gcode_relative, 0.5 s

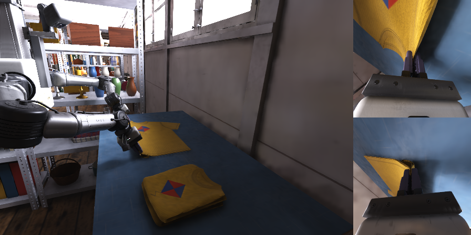R 509 -362 39, 50 0 -86, -86 0 -50, 4. L 509 67 39, 50 0 -86, -86 0 -50, 5. Base. Camera 399 -1081 437, 36 88 -31, 93 -37 3

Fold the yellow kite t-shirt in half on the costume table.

T1 G91 G1 X-20.6 Y0.2 Z-8.5 A0.1 B-3.2 C0.0 S0.0
T2 G91 G1 X-20.7 Y0.5 Z-8.6 A-0.1 B-3.2 C-0.1 S0.0
